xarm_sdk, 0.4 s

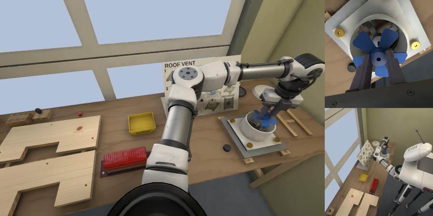R 586 -472 158, 0 0 -100, -27 -96 0, 24. Base. Camera 249 -7 605, 68 -6 -73, -9 -100 0
arm.set_servo_cartesian([586.4, -471.5, 158.4, 179.9, 0.1, -15.5])
arm.set_gripper_position(186)
base.move(0.0, 0.0, 0.0)

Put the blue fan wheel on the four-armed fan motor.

arm.set_servo_cartesian([585.9, -470.1, 143.4, 180.0, 0.0, -15.4])
arm.set_gripper_position(141)
base.move(0.1, 0.1, 0.0)
